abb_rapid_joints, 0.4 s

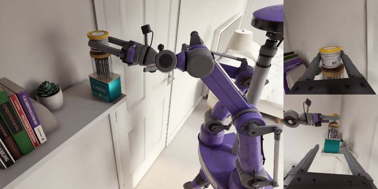R joints 24 -19 75 109 67 78, 450 -145 1470, 74 63 23, 65 -76 0, 80. L joints -16 15 38 147 20 32, 600 -35 1631, 87 -44 21, -45 -89 0, 61. Torso joints 320. Camera 563 591 1829, -14 -81 -56, -98 18 -1
T_ROB_R: MoveAbsJ [23.9,-19.4,75.1,108.7,66.6,78.5], vmax, fine, tool0;
T_ROB_R: g_MoveTo 80.0;
T_ROB_L: MoveAbsJ [-16.1,15.1,38.0,147.3,20.0,31.6], vmax, fine, tool0;
T_ROB_L: g_MoveTo 61.3;
Set_torso [320.4];

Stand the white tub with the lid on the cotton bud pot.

T_ROB_R: MoveAbsJ [23.9,-19.3,75.2,108.7,66.6,78.5], vmax, fine, tool0;
T_ROB_L: MoveAbsJ [-16.4,13.3,41.1,147.4,19.5,31.5], vmax, fine, tool0;
T_ROB_L: g_MoveTo 56.1;
